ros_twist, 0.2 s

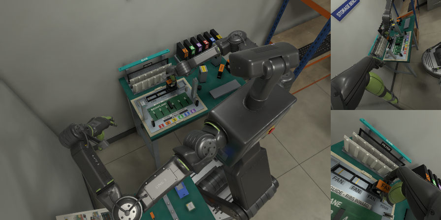R 532 -50 58, -3 2 -100, 98 -19 -3, 19, tips 15 29 124, 23 63 126, 6 63 125, -10 43 56, -22 42 51. L 346 447 271, -1 -1 -100, -49 87 -1, 96, tips 15 12 123, 21 -106 124, 4 -106 125, -13 -107 122, -28 -104 102. Base. Camera -139 502 1136, 42 -31 -85, -63 -78 -2

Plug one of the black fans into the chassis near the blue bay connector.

right_twist: {linear: {x: -0.001, y: 0.000, z: -0.038}, angular: {x: 0.02, y: -0.01, z: 0.00}}
right_gripper: {position: 0.005}
right_thumb: {thumb_x: 0.000, thumb_y: 0.000, thumb_z: 0.000}
right_index: {index_x: 0.000, index_y: 0.000, index_z: 0.000}
right_middle: {middle_x: 0.000, middle_y: 0.000, middle_z: 0.000}
right_ring: {ring_x: 0.000, ring_y: 0.000, ring_z: 0.000}
right_little: {little_x: 0.000, little_y: 0.000, little_z: 0.000}
left_twist: {linear: {x: 0.000, y: 0.000, z: 0.000}, angular: {x: 0.00, y: 0.00, z: 0.00}}
left_gripper: {position: 0.096}
left_thumb: {thumb_x: 0.000, thumb_y: 0.000, thumb_z: 0.000}
left_index: {index_x: 0.000, index_y: 0.000, index_z: 0.000}
left_middle: {middle_x: 0.000, middle_y: 0.000, middle_z: 0.000}
left_ring: {ring_x: 0.000, ring_y: 0.000, ring_z: 0.000}
left_little: {little_x: 0.000, little_y: 0.000, little_z: 0.000}
cmd_vel: {linear: {x: 0.000, y: 0.000}, angular: {z: 0.00}}
